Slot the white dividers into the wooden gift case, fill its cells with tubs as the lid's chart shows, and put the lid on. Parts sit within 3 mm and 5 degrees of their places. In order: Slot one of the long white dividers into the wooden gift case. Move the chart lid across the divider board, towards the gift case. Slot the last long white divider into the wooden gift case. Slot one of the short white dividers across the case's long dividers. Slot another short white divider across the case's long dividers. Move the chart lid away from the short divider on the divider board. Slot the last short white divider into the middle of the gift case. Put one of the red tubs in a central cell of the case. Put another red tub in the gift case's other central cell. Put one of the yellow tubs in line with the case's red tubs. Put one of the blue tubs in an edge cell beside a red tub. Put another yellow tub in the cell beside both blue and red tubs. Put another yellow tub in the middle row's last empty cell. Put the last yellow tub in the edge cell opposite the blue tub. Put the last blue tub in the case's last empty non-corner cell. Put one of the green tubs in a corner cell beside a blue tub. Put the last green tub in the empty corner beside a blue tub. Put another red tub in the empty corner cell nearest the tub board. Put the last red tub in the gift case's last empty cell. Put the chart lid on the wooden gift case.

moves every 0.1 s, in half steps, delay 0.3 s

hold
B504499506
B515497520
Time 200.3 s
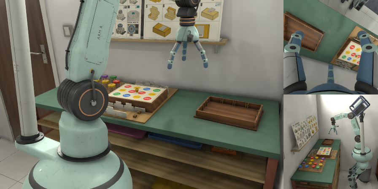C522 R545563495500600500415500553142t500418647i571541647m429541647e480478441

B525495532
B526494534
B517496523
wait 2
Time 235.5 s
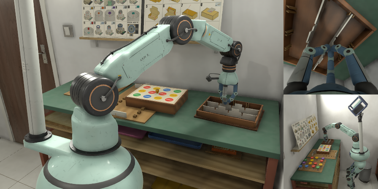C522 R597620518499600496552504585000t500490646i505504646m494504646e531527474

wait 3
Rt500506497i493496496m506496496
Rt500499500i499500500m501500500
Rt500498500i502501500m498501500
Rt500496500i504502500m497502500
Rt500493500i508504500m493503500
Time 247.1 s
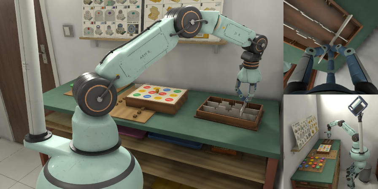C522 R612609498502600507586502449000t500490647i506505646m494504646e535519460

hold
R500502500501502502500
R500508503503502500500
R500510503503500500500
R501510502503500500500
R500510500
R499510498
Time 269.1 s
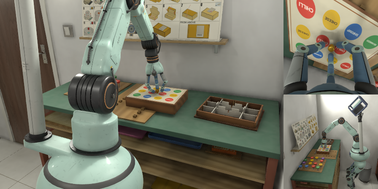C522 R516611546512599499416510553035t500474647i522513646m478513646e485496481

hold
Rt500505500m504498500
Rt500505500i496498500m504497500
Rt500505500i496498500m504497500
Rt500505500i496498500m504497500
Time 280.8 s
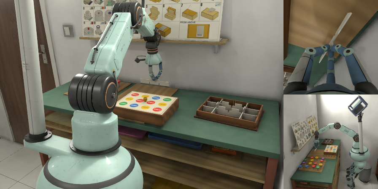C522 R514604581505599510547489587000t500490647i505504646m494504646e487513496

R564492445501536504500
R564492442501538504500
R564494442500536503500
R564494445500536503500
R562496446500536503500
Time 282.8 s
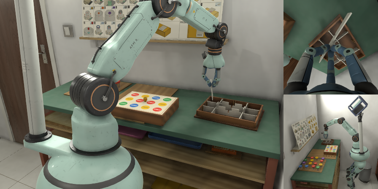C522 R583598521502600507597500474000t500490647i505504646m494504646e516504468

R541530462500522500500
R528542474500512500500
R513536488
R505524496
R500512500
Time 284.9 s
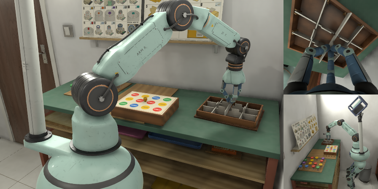C522 R599613506501600505584502445000t500490647i505504646m494504646e529514465

R502510503495500504500
R501510502
R501510502
R500510500
R498510501
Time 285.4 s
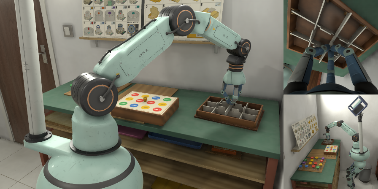C522 R600615506497600499584502445000t500490647i505504646m494504646e531520467

R498512501
R500512500
R500510500
R500510500
R500508500
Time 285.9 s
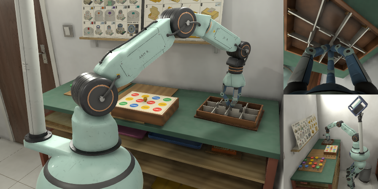C522 R600618506497600499584502445000t500490647i505504646m494504646e532521467

R500506500
R500506500
R500500500
hold
hold
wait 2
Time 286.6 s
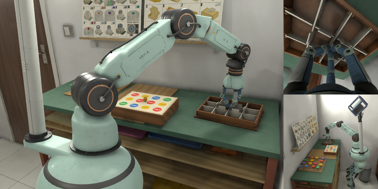C522 R600620506497600500584502445000t500490647i505504646m494504646e532521467

hold
Rt500510495i489493493m512493493
Rt500505498i495497497m505497497
Rt500499500i501500500m499500500
Rt500497500i502501500m498501500
Rt500495500i504502500m496502500
Rt500495500i506503500m495502500
Rm495502500
Rt500499499
hold
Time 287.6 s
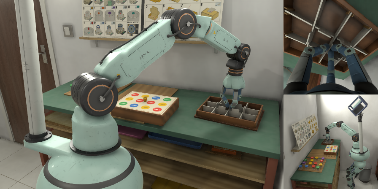C522 R600620506497600500584502445007t500486647i508506646m491506646e532521467

Rt500501500i501500500
Ri501500500
hold
hold
R500474500t500492500i508504500m492504500
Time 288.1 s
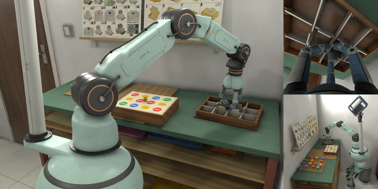C522 R600620506497600500584502445014t500484646i513508647m487508646e532521467

R497448502t500480500i518510500m482510500
R482430513500498500500
R464426529502494499500
R440448547500488497500
R424476559500484497500
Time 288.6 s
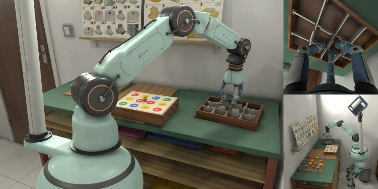C522 R599612507498600500584502445037t500472647i523513647m477513646e531519467

R415490566502482496500
R416492565502482496500
R415492566502480496500
R415494566503480498500
R415494566502482499500
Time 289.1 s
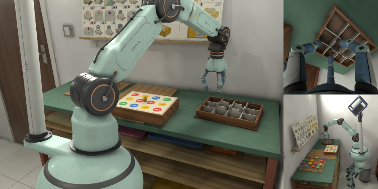C522 R581602521501600501590499457055t500464647i531518647m469518646e518507470

R416494565500482497500
R416496565502482496500
R415496566502482496500
R413498567502482496500
R415500566502482496500
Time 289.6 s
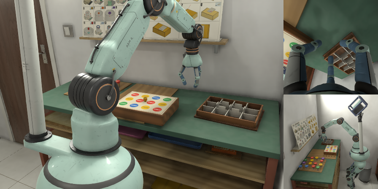C522 R558601539504600502596497473055t500464647i531518647m469518646e506502476

R416502565502482496500
R415502566500480497500
R416504565500480497500
R415504566502482496500
R415506566501482494500
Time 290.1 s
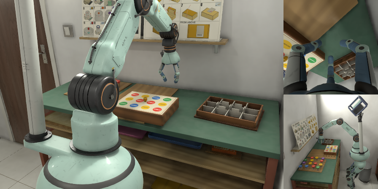C522 R534601557508600505599493490055t500464647i531518647m469518646e495501483

R416508565499482496500
R417508567500482497500
R417506567502482496500
R416506565501480494500
R418508564501482494500
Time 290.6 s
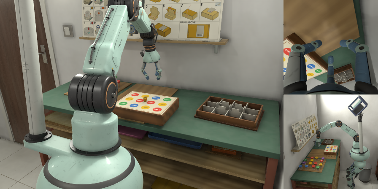C522 R511602575511599506599488508055t500464647i531518647m469518646e485506492

R429508555500484497500
R443506545500488497500
R463504530500492497500
R479502516502496499500
R490502507
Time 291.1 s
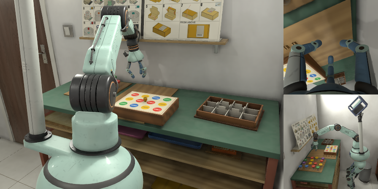C522 R490604592514599508596484524055t500464647i531518647m469518646e474517502

R497502502500498500500
hold
hold
hold
B500504500
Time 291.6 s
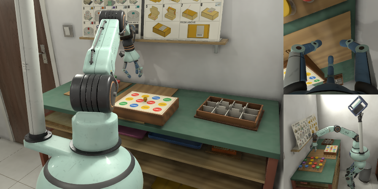C522 R485604595515598509595483527055t500464647i531518647m469518646e471521505

B500510500
B500517500
B500524500
B500529500
B500532500
B500533500
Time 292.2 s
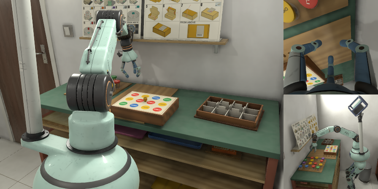C522 R480604598515598509595483527055t500464647i531518647m469518646e465521508

B501533500
B501532500
B500528500
B500524500
B500518500
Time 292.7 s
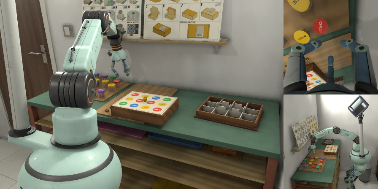C522 R465604605515598509595483527055t500464647i531518647m469518646e453521514

B500511500
hold
hold
R502502499 B500500500
R500512500
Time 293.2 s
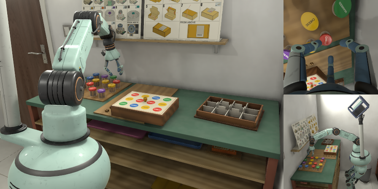C522 R456605610515598509595483527055t500464647i531518647m469518646e442521520

R498524501
R500524500
R503514500
R502506499
hold
